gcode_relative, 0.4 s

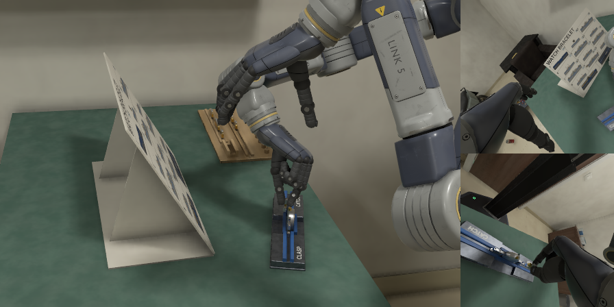R 412 110 91, 5 37 -93, -99 14 0, 0, tips 15 39 125, 16 55 126, 7 44 67, -10 41 59, -22 41 54. L 437 322 341, 0 0 -100, -100 0 0, 96, tips 15 12 123, 21 -106 124, 4 -106 125, -13 -107 122, -28 -104 102. Base. Camera 370 1132 676, 13 -89 -44, -99 -16 3

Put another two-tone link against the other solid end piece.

T1 G91 G1 X-9.8 Y27.6 Z-26.5 A0.0 B0.0 C10.6 S0.0
T2 G91 G1 X0.0 Y0.4 Z-0.1
